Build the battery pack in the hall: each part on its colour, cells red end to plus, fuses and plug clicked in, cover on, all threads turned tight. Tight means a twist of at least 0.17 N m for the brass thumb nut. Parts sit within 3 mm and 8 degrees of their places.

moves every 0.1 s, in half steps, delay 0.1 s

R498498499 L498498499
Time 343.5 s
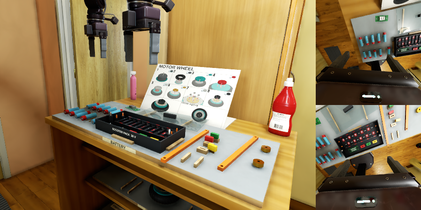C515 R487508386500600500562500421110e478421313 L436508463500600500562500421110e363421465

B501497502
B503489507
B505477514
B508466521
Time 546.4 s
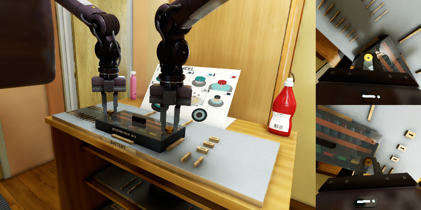C515 R509555380500600500597500474023e545457323 L458555417500600500599500512024e398444432

L497500500500510500500
hold
hold
R499500499500500500510 L497500500500498500510
R499500499500500500507 L497500500500498500507
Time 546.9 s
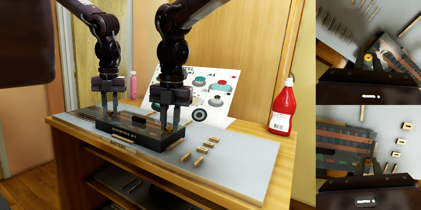C515 R509555380500600500593500464023e545458323 L458555417500600500600500501024e399443431

hold
L499498499
R499498499500474500500 L499498496500474500500
R499498499500428500500e494484508 L499498496500430500500
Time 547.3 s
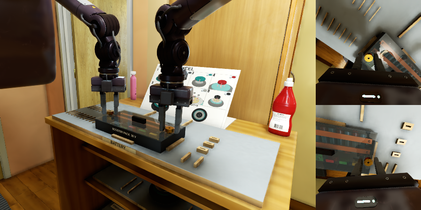C515 R509555381500600499594500466031e545458323 L458555418500600500600500505031e399443431

R499498499500400500500 L499498499500400500500
R499498499500392500500 L499498499500390500500
R497498497500388500500e493480507 L497500500500390500500
R497498500500388500500 L499500499500390500500
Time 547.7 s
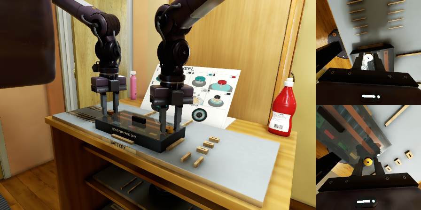C515 R509555380500600499592500539030e545455324 L458555417500600500570500571031e397447433

R499498499500390500500e491476508 L499498499500388500500
R499498499500390500500 L499498499501390499500
R499498499500388500500 L499498499501390499500
R497500497500390500500e488478511 L497498497500390500500e498518504
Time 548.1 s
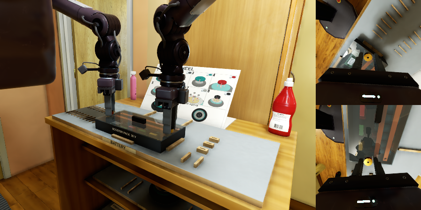C515 R509555381500600499531500595030e543450325 L458555417500600500494500600031e394453435

R499500499500390500500 L497498497500388500500
R500498497500390500500 L499498499500390500500
R500498497500390500500e497496503 L499500499500390500500
R499498499500388500500 L500500497500388500500e507500499
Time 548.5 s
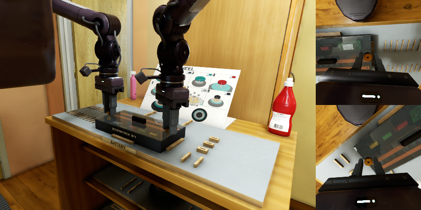C515 R509555380500600499450501587030e541445327 L458555417500600500421500562031e393457436

R499500499500388500500e500502503 L500498497500388500500e507492499
R499498499501390501500 L500496497500390500500
R500500497500390500500e501504501 L499500499500390500500e503502500
R499498499500388500500 L497500500500390500500e504496499
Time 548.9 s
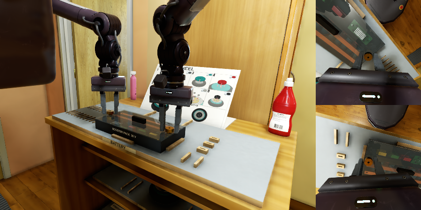C515 R510555380500600500402500520030e540444327 L458555417500600500402500482031e392458436

R497498497500388500500e500506503 L499498499500388500500
R499498499500390500500e503510500 L497498497500388500500e504498499
R499500499500390500500 L499498499500390500500
R500498497500390500500e500502503 L500498497500390500500e503506500
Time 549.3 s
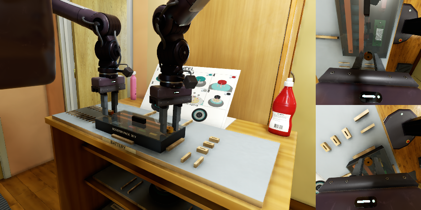C515 R509555381500600500420500440030e540445326 L458555417500600500448500414031e393458436

R499498499500388500500 L499500499500388500500e507496499
R499500499500388500500e500506503 L499498499500390500500e504496502
R499500499500388500500 L499498499500390500500
R499500499499390501500 L499500499500388500500
